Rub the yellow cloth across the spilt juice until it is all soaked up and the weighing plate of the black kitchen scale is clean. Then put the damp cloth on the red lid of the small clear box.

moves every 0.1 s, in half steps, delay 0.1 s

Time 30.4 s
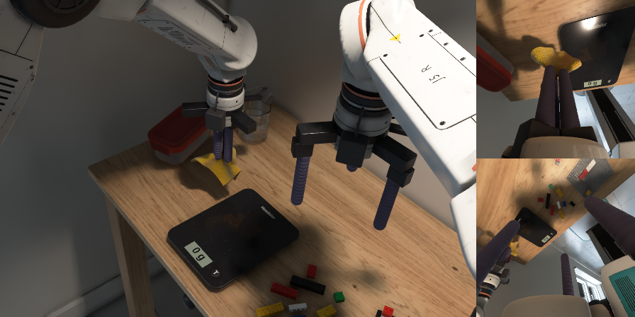C541 R542626372500600500561500421116e544557274 L499666437500600500562500421009e452544371

L482494525
L471492544
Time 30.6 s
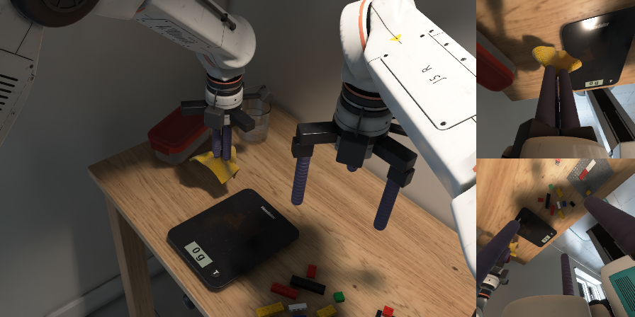C541 R542626372500600500561500421116e544557274 L498665440500600500562500421009e451544373

L462490561
L455488573e485518543
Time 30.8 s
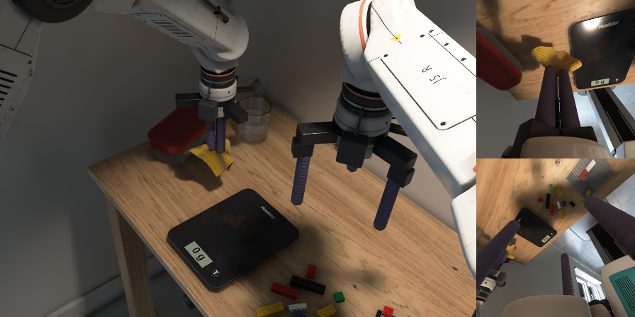C541 R542626372500600500561500421116e544557274 L494664447500600500562500421009e449545378

L451486577
L451486579
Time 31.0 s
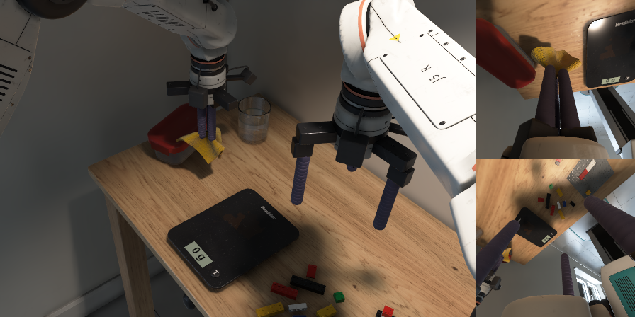C541 R542626372500600500561500421116e544557274 L490663454500600499562500421009e448546380

L449486581
L451488579
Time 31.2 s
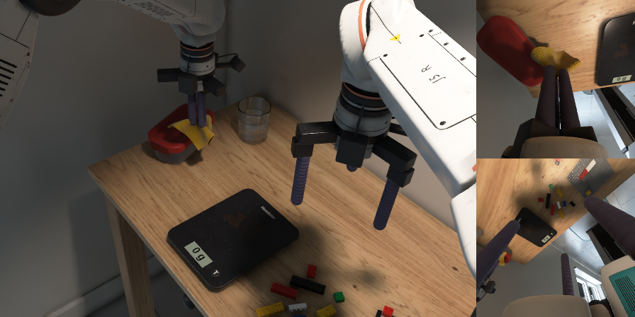C541 R542626372500600500561500421116e544557274 L483662465500600499562499421009e443550388

L453496573
L463518554
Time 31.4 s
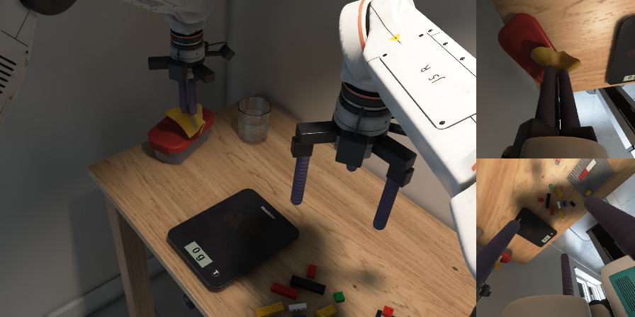C541 R542626372500600500561500421116e544557274 L479661472500600499562499421009e442551391

L476540536
L489546519
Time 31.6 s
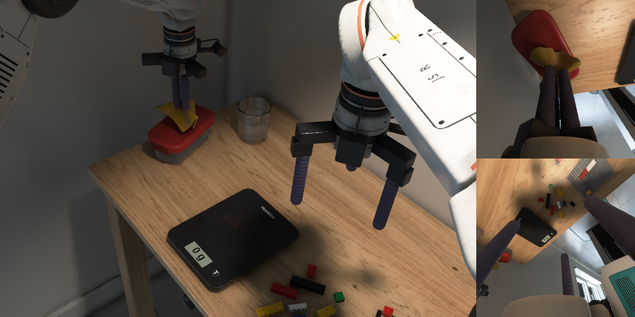C541 R542626372500600500561500421116e544557273 L475666479500600499562499421009e440557398

L496544506
L498534498
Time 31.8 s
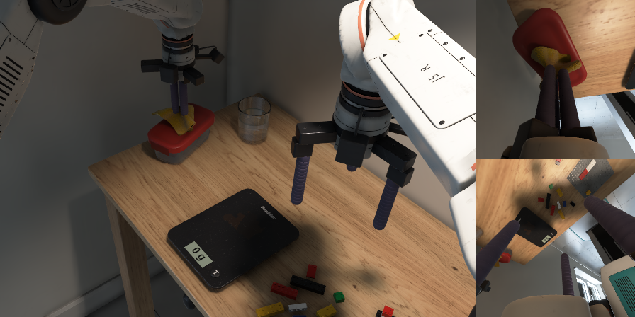C541 R542626372500600500561500421116e544557273 L475670480500600499562500421009e440558399

L498524496
L500512496
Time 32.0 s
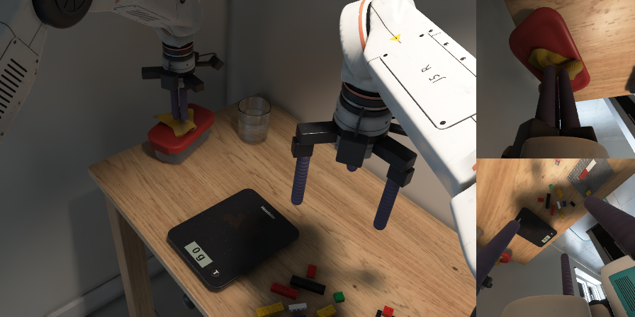C541 R542626372500600500561500421116e544557273 L474675480500600500562500421009e441561401

hold
hold
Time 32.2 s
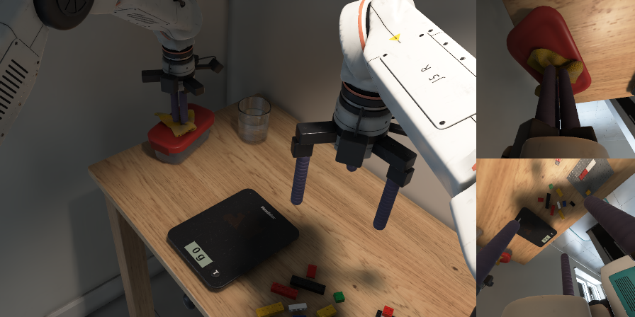C541 R542626372500600500561500421116e544557273 L474675480500600500562500421009e441561401

hold
hold
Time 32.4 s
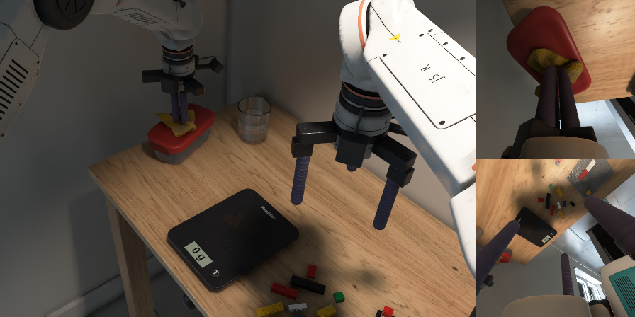C541 R542626372500600500561500421116e544557273 L475675480500600500562500421009e441561401

hold
hold
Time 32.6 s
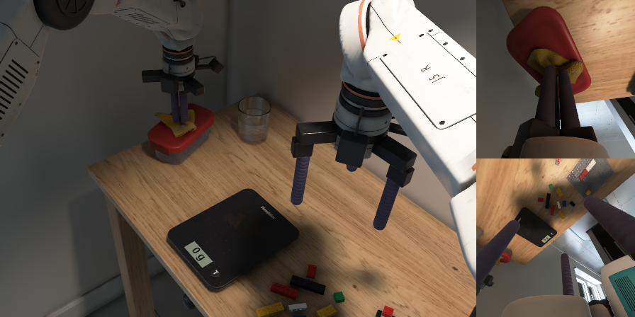C541 R542626372500600500561500421116e544557274 L475675480500600500562500421009e441561401

L502496496
hold
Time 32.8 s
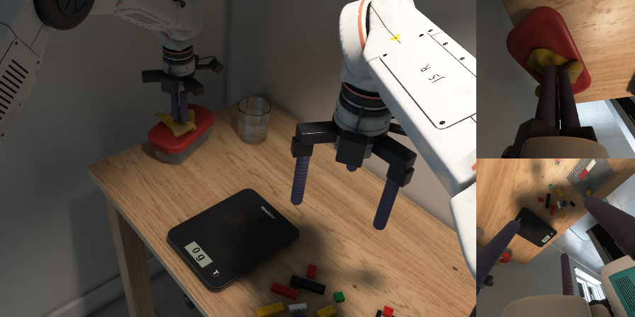C541 R542626372500600500561500421116e544557274 L475675480500600500562500421009e441561401

hold
hold
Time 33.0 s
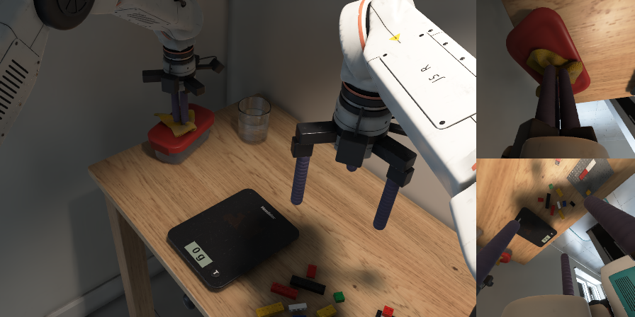C541 R542626372500600500561500421116e544557274 L475675480500600500562500421009e441561401

L498496498500500500515
L498494498500500500525
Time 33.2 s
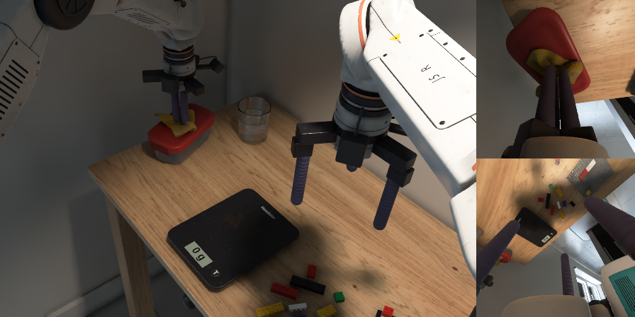C541 R542626372500600500561500421116e544557274 L475675480500600500562500421009e441561401

L500492498
L500490498500500500529
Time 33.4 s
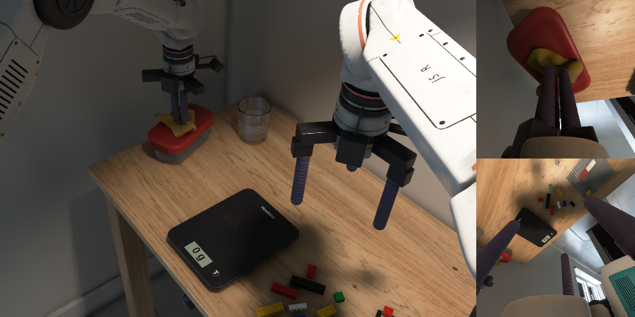C541 R542626372500600500561500421116e544557273 L475675480500600500562500421029e441561401

L500478498
L500462496502500500516
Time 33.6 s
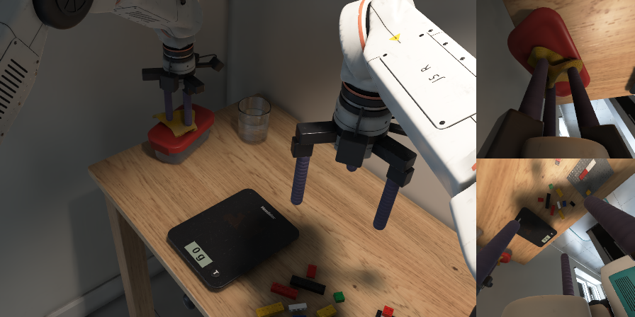C541 R542626372500600500561500421116e544557273 L475673480500600500562500421039e441560400

L500442496
L500428496500500500526
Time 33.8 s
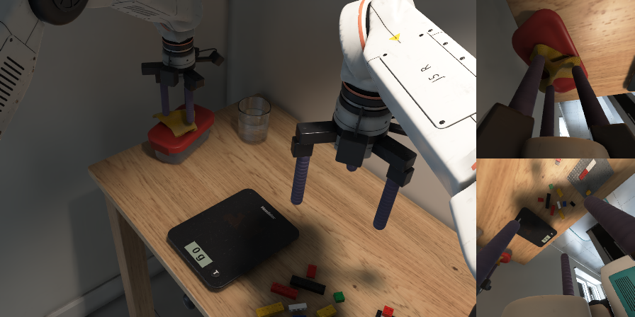C541 R542626372500600500561500421116e544557273 L475667480500600500562500421055e440557398

L500414498e495482484
L498408498500500500519e497480482
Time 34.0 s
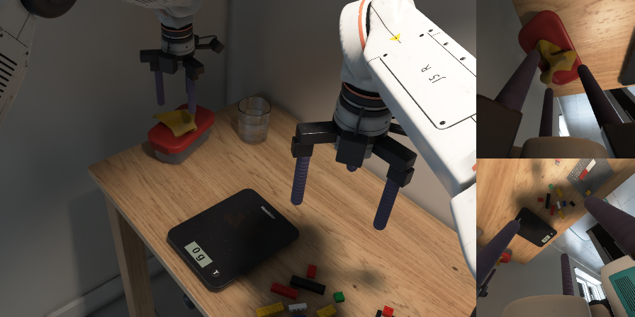C541 R542626372500600500561500421116e544557273 L475658480500600500562500421080e438554396

L500424496
L500452496
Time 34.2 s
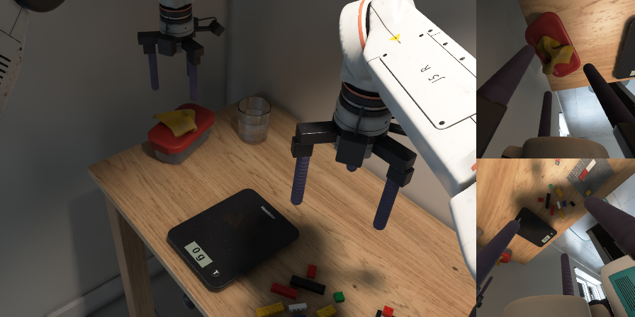C541 R542626372500600500561500421116e544557274 L475649479500600501562500421091e437551394

L500476498
hold
